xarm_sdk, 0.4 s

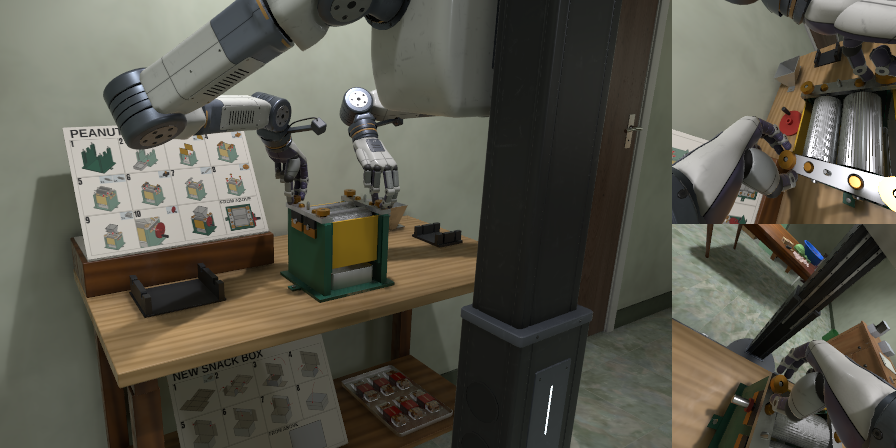R 352 -80 978, 1 1 -100, -99 11 0, 31, tips 15 24 124, 23 70 125, 6 70 126, -10 40 66, -21 39 60. L 482 68 977, -1 0 -100, -65 76 1, 31, tips 14 -24 124, 23 -70 126, 6 -70 125, -10 -40 65, -21 -39 59. Base. Camera -586 644 1261, 81 -52 -28, -54 -84 1
right.set_servo_cartesian([352.5, -80.0, 977.8, -179.7, 0.6, -96.5])
right.set_gripper_position(274)
right.move_thumb(14.9, 24.0, 124.1)
right.move_index(23.5, 69.8, 125.2)
right.move_middle(6.1, 70.0, 125.5)
right.move_ring(-10.0, 39.8, 66.0)
right.move_little(-21.2, 38.7, 59.8)
left.set_servo_cartesian([481.5, 68.0, 977.1, 179.6, -0.3, -139.1])
left.set_gripper_position(275)
left.move_thumb(14.4, -23.6, 124.0)
left.move_index(23.5, -69.6, 125.7)
left.move_middle(6.3, -69.8, 125.2)
left.move_ring(-9.5, -40.3, 65.4)
left.move_little(-21.5, -39.4, 59.3)
base.move(0.0, 0.0, 0.0)

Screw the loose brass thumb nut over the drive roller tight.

right.set_servo_cartesian([353.0, -80.3, 978.4, -179.7, 0.2, -83.0])
right.set_gripper_position(189)
right.move_thumb(15.1, 25.1, 124.2)
right.move_index(23.5, 63.0, 125.2)
right.move_middle(6.1, 61.6, 124.8)
right.move_ring(-10.1, 39.9, 66.1)
right.move_little(-20.9, 38.6, 59.8)
left.set_servo_cartesian([483.2, 68.4, 978.5, 180.1, 0.1, -125.8])
left.set_gripper_position(158)
left.move_thumb(14.9, -31.2, 124.5)
left.move_index(23.7, -65.4, 125.1)
left.move_middle(6.3, -61.3, 125.4)
left.move_ring(-9.5, -40.3, 65.6)
left.move_little(-21.3, -39.4, 59.3)
